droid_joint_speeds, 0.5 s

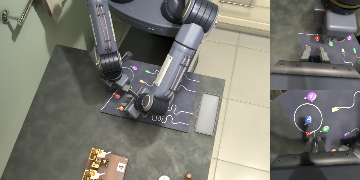R joints -36 59 -10 76 -10 56 46, 504 58 29, 0 0 -100, 16 99 0, 14. L joints 3 49 -3 75 21 66 65, 551 127 58, -11 -60 -79, -98 18 0, 29. Torso joints 436. Camera 925 424 1254, -33 -22 -92, -43 90 -6

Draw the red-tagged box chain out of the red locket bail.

[0.01, 0.02, 0.00, -0.01, 0.00, -0.01, 0.00, 0.91, 0.00, 0.00, 0.00, 0.00, 0.00, 0.00, 0.00, 0.74, 0.000]
